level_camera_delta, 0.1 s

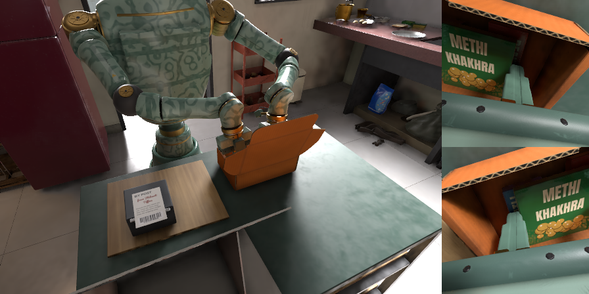R 53 557 620, 18 97 -14, 92 -12 38, 0. L 175 557 671, -2 97 -23, 92 11 38, 0. Base. Camera 1412, -1 61 79, 100 2 0

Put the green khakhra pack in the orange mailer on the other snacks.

R496500498501500498500 L500500499499501502500 B500500500
